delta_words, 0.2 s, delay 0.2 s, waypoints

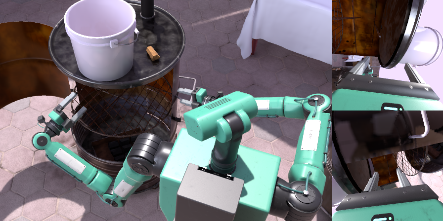R 97 1268 1218, -81 25 54, 21 97 -13, 53. L -330 1194 1099, 63 -28 73, -20 -96 -20, 104. Camera 2065, 2 75 67, 100 -2 0

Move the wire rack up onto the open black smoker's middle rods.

R left 30 down 40 tipaway 5 cw 6 tipleft 6 L left 50 down 70 away 60 tipnear 7 ccw 4 tipleft 6
